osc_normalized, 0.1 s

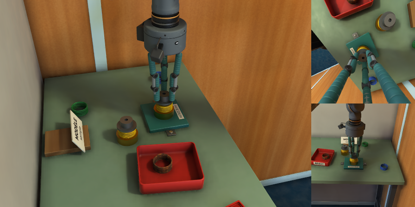R 561 -296 81, 0 0 -100, 96 27 0, 30. Camera 761 395 580, -20 -78 -59, -97 25 0

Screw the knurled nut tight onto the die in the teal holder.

[-0.004, 0.003, -0.002, 0.000, 0.000, -0.328, 0.67]
